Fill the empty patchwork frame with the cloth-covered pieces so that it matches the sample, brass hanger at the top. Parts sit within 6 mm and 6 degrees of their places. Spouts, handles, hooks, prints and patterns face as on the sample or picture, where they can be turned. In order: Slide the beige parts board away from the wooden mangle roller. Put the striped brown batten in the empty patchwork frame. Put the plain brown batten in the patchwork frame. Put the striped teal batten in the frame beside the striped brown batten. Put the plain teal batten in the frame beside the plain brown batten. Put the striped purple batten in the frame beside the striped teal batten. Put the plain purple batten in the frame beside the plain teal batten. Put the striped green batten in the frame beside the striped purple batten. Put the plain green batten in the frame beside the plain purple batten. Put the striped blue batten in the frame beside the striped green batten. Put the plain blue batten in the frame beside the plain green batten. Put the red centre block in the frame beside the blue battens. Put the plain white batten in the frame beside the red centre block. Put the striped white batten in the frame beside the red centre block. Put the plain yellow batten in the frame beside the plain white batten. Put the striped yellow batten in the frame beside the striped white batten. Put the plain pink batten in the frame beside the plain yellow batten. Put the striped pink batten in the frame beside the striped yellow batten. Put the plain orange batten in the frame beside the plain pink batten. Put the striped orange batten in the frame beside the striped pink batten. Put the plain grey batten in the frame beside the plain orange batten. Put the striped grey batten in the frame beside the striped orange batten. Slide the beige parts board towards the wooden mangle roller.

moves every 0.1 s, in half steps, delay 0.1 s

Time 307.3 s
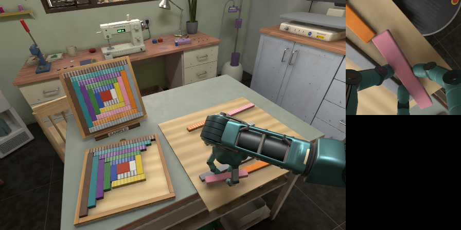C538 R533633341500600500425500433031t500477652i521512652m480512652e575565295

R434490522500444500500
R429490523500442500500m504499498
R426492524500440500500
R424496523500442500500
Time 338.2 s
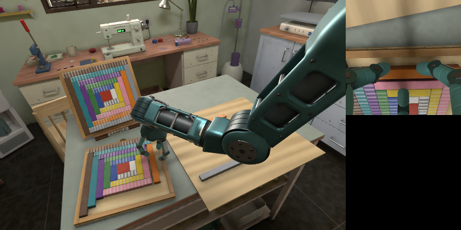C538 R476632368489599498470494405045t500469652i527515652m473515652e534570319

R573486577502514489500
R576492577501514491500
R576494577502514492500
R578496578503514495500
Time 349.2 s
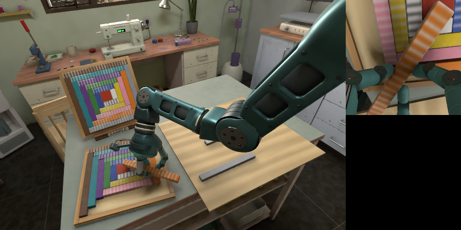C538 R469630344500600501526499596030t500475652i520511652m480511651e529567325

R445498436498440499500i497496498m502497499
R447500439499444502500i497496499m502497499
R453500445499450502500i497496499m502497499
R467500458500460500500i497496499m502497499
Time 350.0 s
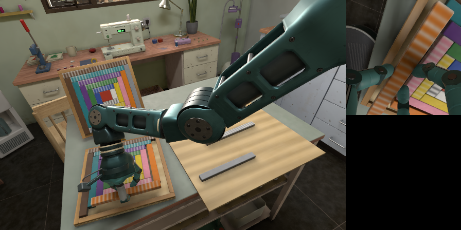C538 R455630328500600500474500597030t500475652i519511652m480511651e511557322

R502500501i497496499m502497499
R502504501i498496499m502497499
R501522503i498496499m502497499
R500538504t500506498i497496498m502497499
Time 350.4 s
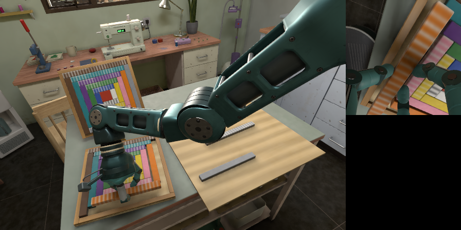C538 R456630328500600500474500597030t500475652i520511652m480511651e511557322

R501538503i497496498m502497499
R502526501i497496498m502497499
R500516500t500505498i498496498m502497499
R500510500t500504498i498497499m501498499
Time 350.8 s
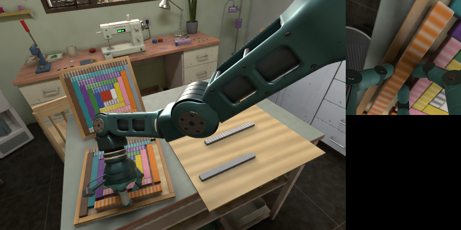C538 R456638329500600500475500597030t500475652i520511651m480511651e508555324

R500506500t500501500i499499500m500499500
Rt500499500i501500500m499500500
Rm499501500
Rt500498500i502501500m498501500
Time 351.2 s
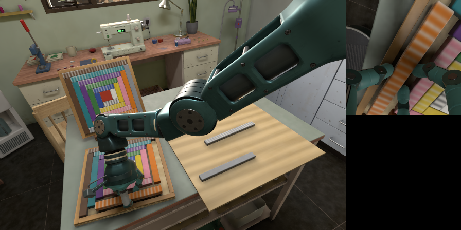C538 R456638329500600500474500597032t500474652i520512652m479512651e508554324

hold
R498500499503500499500
R499496497514500504500
R501490498528498507500t500498500
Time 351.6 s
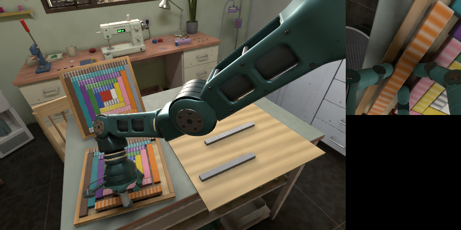C538 R455638329500600501475499597035t500473652i522513652m478513651e508554324

R503490502534500508500t500499500i501500500
R499490506530500508500
R495494516519500507500i501501500m499501500
R493500524508500502500
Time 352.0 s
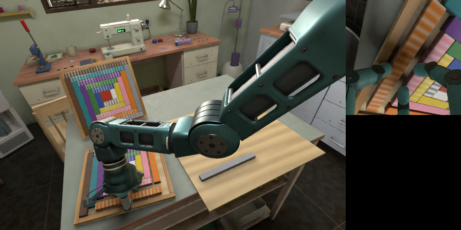C538 R455636330494597522475477594036t500472652i522513652m478513651e516562317

R493502524
R494500518
hold
R501500503
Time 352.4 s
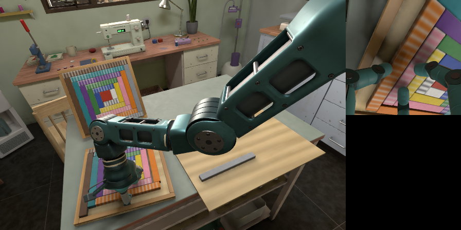C538 R454636334494597524475476594037t500472652i523513652m477513652e515561318

Rt500501500
hold
R499498502
R499480502492500498500
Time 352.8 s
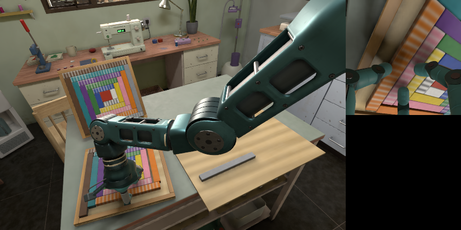C538 R454636334494597524475475594038t500472652i523513652m477513652e515561318

R498460503484500495500
R499442502494500499500m500500501
R500438500510500503500
R503458495514500504500i501500501m499500501
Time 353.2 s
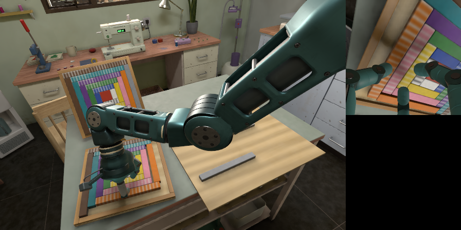C538 R454626334494598521475478594037t500472652i523513652m477514652e516561318

R502480497
hold
hold
hold
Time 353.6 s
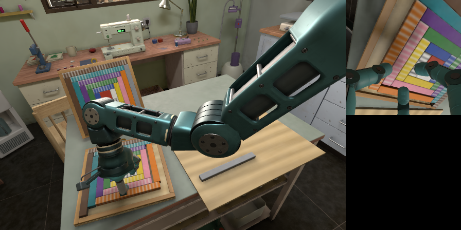C538 R454623334494597524475475594038t500472652i524514653m476514653e517562317

hold
Rt500498501i502501501m498501501
Rt500485504i513507503m487507503
Rt500466505i530517504m470517504
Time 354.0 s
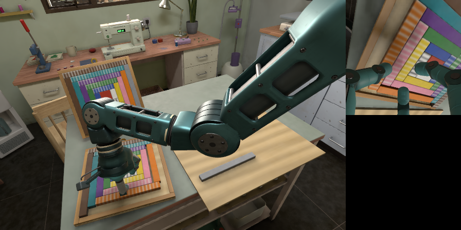C538 R454623334494597524475475594041t500471653i525514653m475514653e517562317

Rt500455501i541524500m459524500
Rt500462496i537521496m463522496
Rt500475495
Rt500486497m489506497
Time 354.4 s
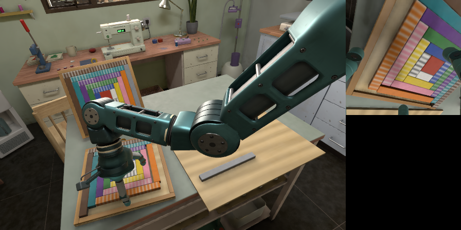C538 R454623334494597524475475594136t500424655i567538655m433538654e517562317

hold
Rt500497499
Rt500500499
R507502504497504501500t500507500i496497500m505497500
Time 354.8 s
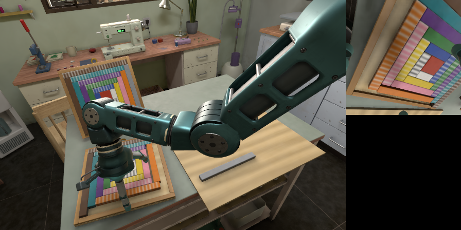C538 R454623334494597524475475594148t500414653i572542652m427542652e517562317

R521502508495510501500t500513500i491495500m509495500
R541504512490520501500t500513500i490494500m510494500
R563504518486530501500t500510500i490494500m509495500
R583506525482542503500t500506500i490494500m509495500
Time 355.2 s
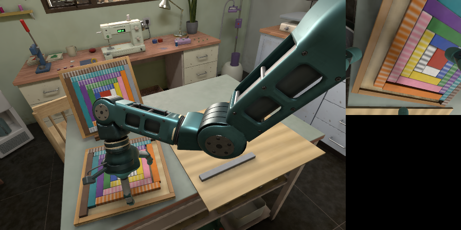C538 R460624336495598520485480597129t500427653i563536653m437537653e520564318

R599508530482550503500t500505500i490494500m510495500
R605510531483556502500t500505500i490494500m509495500
R606510529486558501500t500506500i490494500m509495500
R606510529487562502500t500508500i490494500m510494500
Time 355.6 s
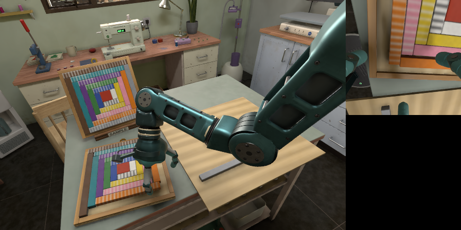C538 R479626341498600508520492598107t500434653i551529653m447530653e537572318

R606510532490564501500t500508500i490494500m510494500
R605508531493566500500t500509500i490494497m510494500
R606508529494568499500t500508500i490494492m510494495
R604510528497570498500t500508500i490494488m510494490
